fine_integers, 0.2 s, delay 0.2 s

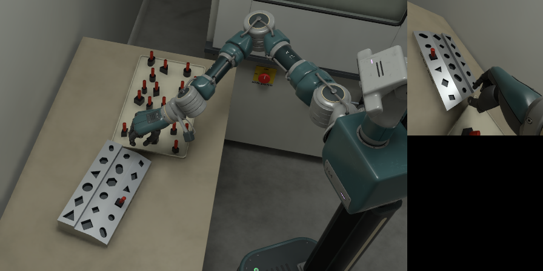R 536 -367 911, 21 -13 -97, 97 -9 22, 11, tips 15 28 124, 15 65 125, 6 44 74, -10 41 66, -22 39 60. Base. Camera 803 566 2213, -28 -55 -79, -94 34 10
53557,-36659,91095,21566,19477,1031,1118,1510,2826,12446,1518,6525,12546,639,4363,7375,-1025,4053,6593,-2152,3892,5955,0,0,0

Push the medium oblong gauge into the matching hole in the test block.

49268,-46252,90704,21124,21831,548,1088,1508,2754,12446,1506,6505,12540,633,4372,7396,-1029,4060,6622,-2115,3892,5942,-13,-6,0
